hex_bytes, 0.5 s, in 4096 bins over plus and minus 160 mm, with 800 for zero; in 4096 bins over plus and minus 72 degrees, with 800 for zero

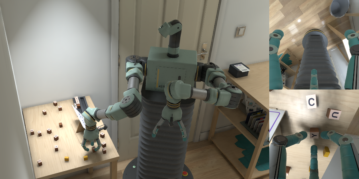R -199 1325 1346, 0 100 0, 4 0 -100, 37, tips 0 -27 146, 23 13 146, -23 13 147. L 204 1003 1143, 0 100 0, -93 0 -37, 142, tips 0 82 147, 71 -41 147, -71 -41 147. Base. Camera 1361, 2 56 83, 100 -4 0

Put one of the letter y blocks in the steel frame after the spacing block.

7FE7FE831800800800C8580086780D7B57DA80C800800800800805801800800800000800800800800800800800800800800800800
